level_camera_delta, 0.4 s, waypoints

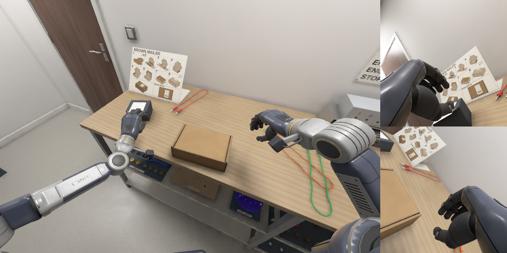R 230 376 356, -8 94 33, -24 -34 91, 24, tips 15 27 124, 21 66 125, 4 66 126, -12 67 122, -28 69 110. L -211 453 511, 9 50 86, -4 86 -50, 25, tips 15 -27 125, 21 -66 126, 4 -67 125, -13 -67 122, -27 -69 110. Base. Head -5 44. Camera 1473, 0 70 72, 100 0 0

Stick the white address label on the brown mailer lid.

R500500500500500500501t500500500i500500500m500500500r500500500l500501500 L419525544501491500501t500500500i500500500m500500500r500500500l500500500 B500500500 E499500
